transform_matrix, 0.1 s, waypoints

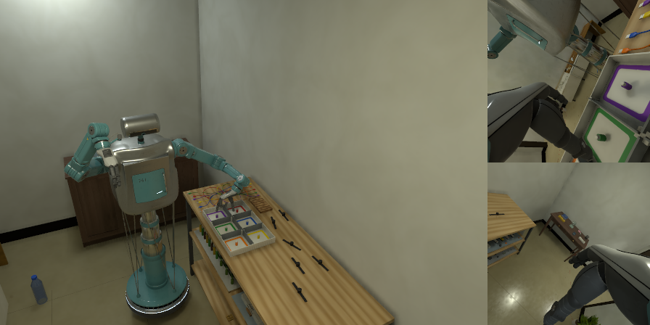R 506 -258 638, 0 0 -100, 100 0 0, 96, tips 15 -12 123, 21 106 124, 4 106 125. L 344 398 137, 28 -21 -94, 33 94 -11, 65, tips 15 8 124, 15 -101 125, 7 -43 74. Base. Camera 1902 -479 1406, -75 48 -46, 53 85 3
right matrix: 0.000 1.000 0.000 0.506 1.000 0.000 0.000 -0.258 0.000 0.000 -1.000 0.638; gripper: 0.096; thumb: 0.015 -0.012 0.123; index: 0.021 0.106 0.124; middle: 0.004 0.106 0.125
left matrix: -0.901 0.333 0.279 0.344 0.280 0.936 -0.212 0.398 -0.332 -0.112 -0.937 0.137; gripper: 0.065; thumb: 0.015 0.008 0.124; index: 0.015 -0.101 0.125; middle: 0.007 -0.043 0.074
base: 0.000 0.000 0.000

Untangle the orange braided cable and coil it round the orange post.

right matrix: 0.000 1.000 0.000 0.505 1.000 0.000 -0.001 -0.258 -0.001 0.000 -1.000 0.639
left matrix: -0.974 0.129 0.188 0.333 0.126 0.992 -0.027 0.433 -0.190 -0.003 -0.982 0.141; gripper: 0.043; thumb: 0.016 -0.007 0.119; index: 0.015 -0.084 0.116
